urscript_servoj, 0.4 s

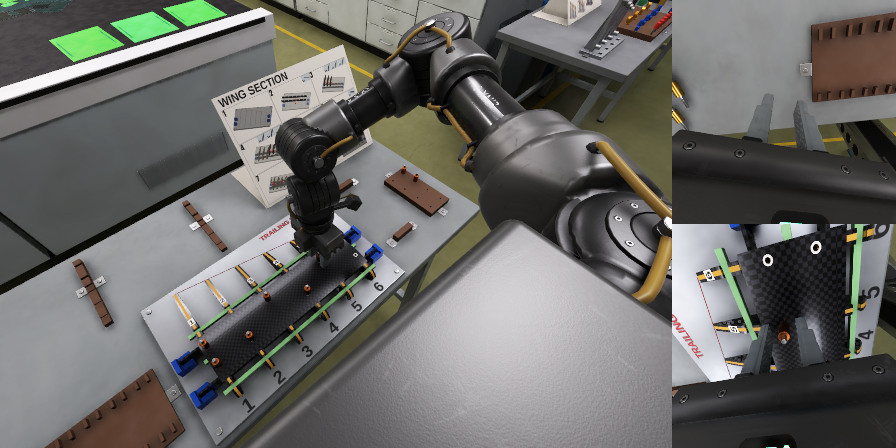R joints 87 37 -114 117 -69 -13 74, 426 -257 915, 0 0 -100, -100 -7 0, 28. L joints 95 72 -111 123 -76 -7 -57, 371 449 973, 0 0 -100, -29 -96 0, 26. Torso joints 831. Base. Camera 109 -47 1519, 48 -39 -79, -63 -78 0
servoj([1.5263, 0.6523, -1.9826, 2.0449, -1.1960, -0.2255, 1.2905]) # right
rq_move(189) # right
servoj([1.6635, 1.2570, -1.9331, 2.1474, -1.3249, -0.1245, -0.9959]) # left
rq_move(195) # left
set_torso([0.831])
set_base([0.000, 0.000, 0.0000])

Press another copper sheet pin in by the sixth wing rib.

servoj([1.5925, 0.7602, -1.9670, 2.0735, -1.2300, -0.1649, 1.2152]) # right
servoj([1.6646, 1.2550, -1.9327, 2.1508, -1.3269, -0.1249, -0.9905]) # left
